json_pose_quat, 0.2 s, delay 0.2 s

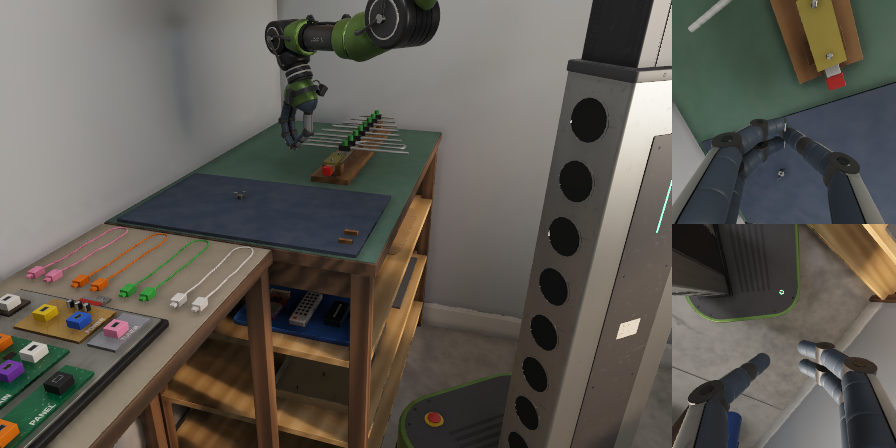R 103 -221 673, 12 0 -99, 99 0 12, 30, tips 0 -24 146, 12 23 147, -12 23 147. L 500 372 920, 22 9 -97, -89 -39 -24, 0, tips 0 8 145, 12 -8 147, -12 -6 147. Base. Camera -659 724 1260, 84 -33 -42, -37 -93 0
{"right": {"position": [0.103, -0.221, 0.673], "rotation": [0.043, 0.705, 0.707, 0.043], "gripper": 0.030, "thumb": [0.000, -0.024, 0.146], "index": [0.012, 0.023, 0.147], "middle": [-0.012, 0.023, 0.147]}, "left": {"position": [0.500, 0.372, 0.920], "rotation": [0.097, -0.831, 0.543, -0.069], "gripper": 0.000, "thumb": [0.000, 0.008, 0.145], "index": [0.012, -0.008, 0.147], "middle": [-0.012, -0.006, 0.147]}, "base": [0.000, 0.000, 0.000]}

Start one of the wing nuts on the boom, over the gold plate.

{"right": {"position": [0.103, -0.221, 0.674], "rotation": [0.042, 0.705, 0.707, 0.043]}, "left": {"position": [0.502, 0.323, 0.920], "rotation": [0.063, -0.933, 0.345, -0.076], "thumb": [0.000, 0.001, 0.143], "index": [0.012, -0.003, 0.145], "middle": [-0.012, -0.001, 0.145]}}
